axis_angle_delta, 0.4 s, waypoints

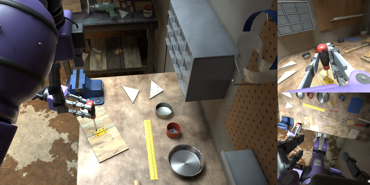R 413 5 625, 0 0 -100, 0 -100 0, 128. L 398 317 189, 92 -37 -15, -36 -93 4, 31. Camera 526 -418 1042, 8 68 -73, 99 -11 0

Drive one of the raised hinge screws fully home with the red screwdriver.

right position: 0.0 0.0 -0.2; rotation: -0.07 0.80 -0.59 0.1
left position: -0.3 -0.5 -0.6; rotation: 0.00 0.02 1.00 30.7; gripper: 0.0
